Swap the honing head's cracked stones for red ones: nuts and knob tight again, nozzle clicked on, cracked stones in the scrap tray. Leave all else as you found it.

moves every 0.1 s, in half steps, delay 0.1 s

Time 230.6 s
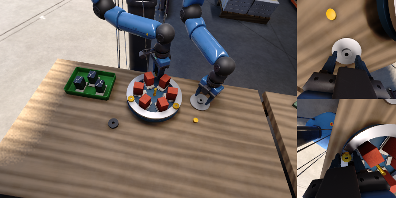C557 R521649383500600501550501413039e456593429 L580662357500600501438499578058e555594432

R500500500499386498500
R500500500500384500500
R500498500500384500500
R500498500500392500478
R500500500500434500500
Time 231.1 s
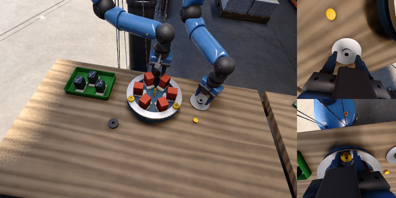C557 R521649383500600501600500504039e456593429 L580662357500600501438499578058e555594432

R500500500500478500500
hold
hold
hold
R500500500498508501500
R500500500498548501500 L498506501
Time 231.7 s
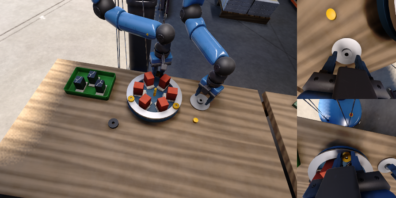C557 R521649383500600501597500523028e456593428 L580662357500600501438499578058e555594432

R500500500500592500500 L497512499497500499500
R500500500500612500500 L497518499
R500500500500616500500 L498522501
R500500500500616500500 L500518500
R500500500500616500500 L502510499
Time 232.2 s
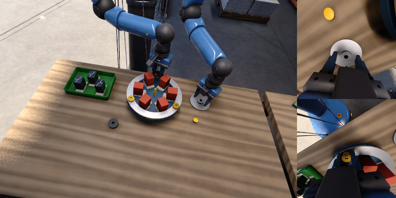C557 R521649383500600500584500446028e455593429 L579666357500600500438500578058e555594432

R500500500500616500500 L502504499
R500500500500616500500
R500500500500616500500
R502500499500616500500
R502500499500616500500
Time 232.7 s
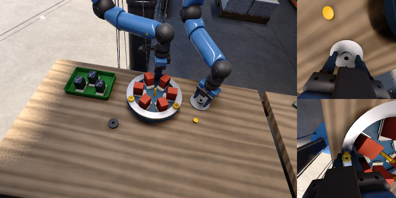C557 R521649383500600500491500400028e455593429 L580667357500600500438500578058e555594432

R501500497500616500500
R501500497500616500500
R501500497500616500500
R501500497500618500500
R499500498500616500500
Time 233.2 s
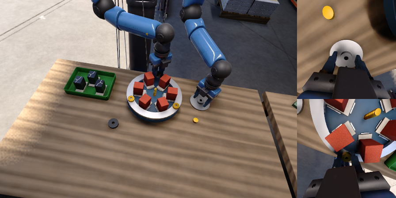C557 R521649383500600500407500463028e455593429 L580667357500600500438500578058e555594432

R499500498500616500500
R499500498500616500500
R499500498500618500500
R500500500500618500500
R500500500500620500500
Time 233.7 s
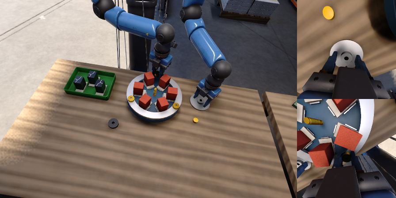C557 R521649383500600500424500565029e455593429 L580667357500600500438500578058e555594432

R500500500500612500500
R502500499500570500500 L500500500
R502500499500528500500
hold
hold
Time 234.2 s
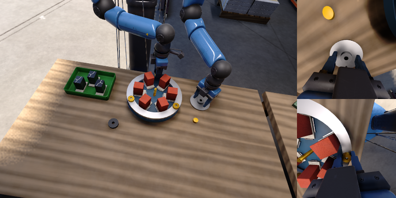C557 R521649383500600500489500599029e456593429 L579667357500600500438500578058e555594432

R499500498500528500500
R500500500500552500500
R502500499498538501500
R501500497498516501500
hold
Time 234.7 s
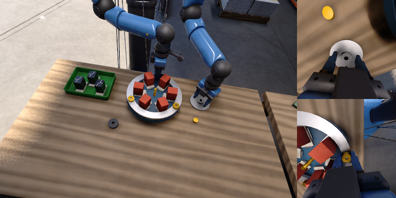C557 R521649383499600500511500599028e456593429 L579667357500600500438500578058e555594432

hold
R499500498500504500512 L500500500500500500464
hold
hold
hold
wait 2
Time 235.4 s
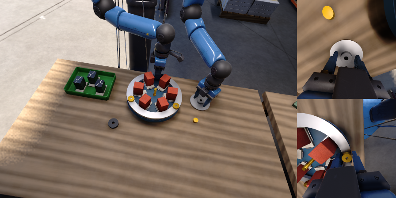C557 R521649383499600500513500599040e456593429 L580667357500600500438500578046e555594432

R501498502
hold
R500494500 L500494500500500500490
R500484500 L500484500500500500490
R500472500 L500466500500500500490
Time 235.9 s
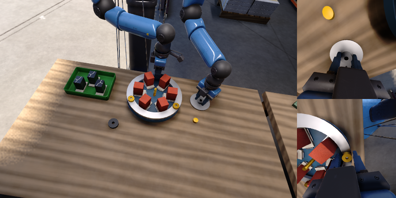C557 R521649383499600500514500599040e456593428 L579667357500600500438500578035e555594432

R498460501 L500450500
R498454501 L500436500
R500452500 L500426500
R498460496500492500525 L493422499500504500500
R492470489500480500500 L481420499500510500500
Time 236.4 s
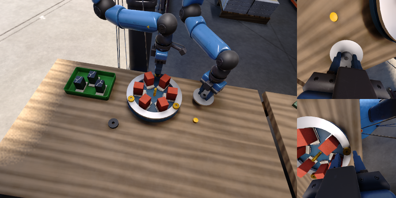C557 R521638383499600500514500599040e457593428 L580653357500600500438500578035e555594433

R479480475500462500500 L462422498500518500500
R464486460500442500500 L439428497501526502500
R450490443500432500500 L413442495501532502500
R436494426500430500500 L388460495500532500500
R430498415500428500500 L372476495500532500500
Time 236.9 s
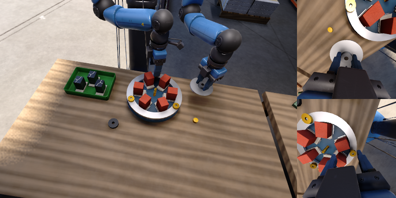C557 R514633374500600500473500596065e456593426 L566633356500600500454500589035e554594433

R427500412500428500500 L369488494501532502500
R428500410498428501500 L371494493501532502500
R429500411498428501500 L375500493501532502500
R429500411498428501500 L392506495501532502500
R429502411498428501500 L413510495498530501500
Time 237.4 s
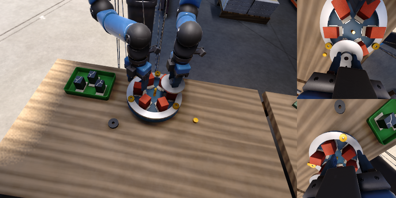C557 R494633350500600500418500558065e455592418 L532630355501600500483500599035e550593429

R429510413498428501500 L437512498498522501500
R431520417498428501500 L465510499501514502500
R440536428499432503500 L485510497501508502500
R454558441499438503500 L495510498500504500500
R469576460498450501500 L498508501
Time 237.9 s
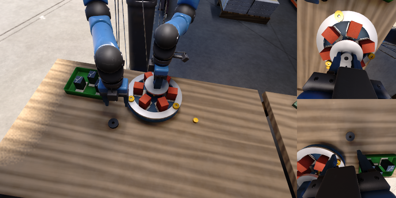C557 R475637328500600500400500495065e454588404 L517633354500600500502500600035e547593426

R483582477498464501500 L501504502
R492576490498480501500 L501502502
R499566498
R501550502
R503532501499500498500
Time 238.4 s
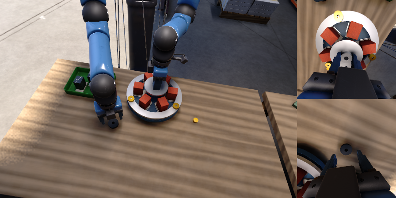C557 R470658322500600500406500466065e453586399 L517634354500600500502500600035e547593426

R503518501
R500510500
hold
hold
hold
